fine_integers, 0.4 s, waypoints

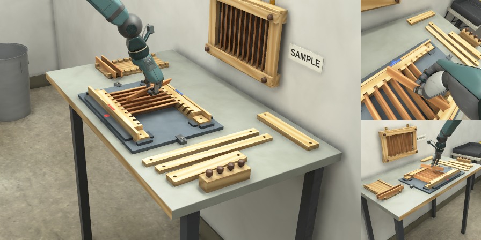R 668 -151 81, 14 52 -84, 28 -84 -47, 3, tips 15 39 124, 21 56 125, 4 56 125. Base. Camera -55 -1528 763, 46 76 -46, 86 -51 1
66835,-15069,8133,-25787,-3162,-2846,265,1505,3864,12383,2110,5649,12481,353,5609,12494,0,0,0

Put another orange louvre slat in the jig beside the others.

65060,-25110,6947,-25542,1321,-2986,0,1594,4767,12036,2073,5093,12289,381,5266,12337,-13,0,-5
